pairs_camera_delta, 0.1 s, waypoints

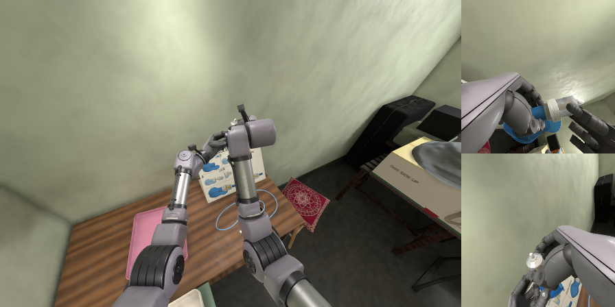R 17 -112 621, -66 1 75, 66 -45 60, 28, tips 14 26 124, 22 68 125, 5 69 125, -12 43 56, -28 41 51. L 2 -74 667, 95 -30 -3, 16 60 -79, 21, tips 7 -25 124, 22 -59 124, 5 -62 124, -12 -44 56, -28 -40 51. Base. Head -13 44. Camera 866, 0 -72 -70

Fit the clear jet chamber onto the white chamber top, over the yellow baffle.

R: position x=-1 y=+1 z=+0 rotation rx=-0.4 ry=-0.2 rz=+0.1 grip=-12 thumb thumb_x=-1 thumb_y=+0 thumb_z=+0 index index_x=+0 index_y=+1 index_z=+0 middle middle_x=+0 middle_y=+0 middle_z=+1 ring ring_x=+0 ring_y=+0 ring_z=+0 little little_x=+0 little_y=+0 little_z=+0 | L: position x=+1 y=-1 z=+0 rotation rx=-0.2 ry=+0.2 rz=-0.2 grip=-15 thumb thumb_x=+10 thumb_y=-31 thumb_z=-10 index index_x=-1 index_y=+13 index_z=-6 middle middle_x=+0 middle_y=+11 middle_z=-6 ring ring_x=+0 ring_y=+0 ring_z=+0 little little_x=+1 little_y=+1 little_z=+2 | base forward=+0 left=+0 turn_left=+0.0 | head pan=+0.1 tilt=+0.0
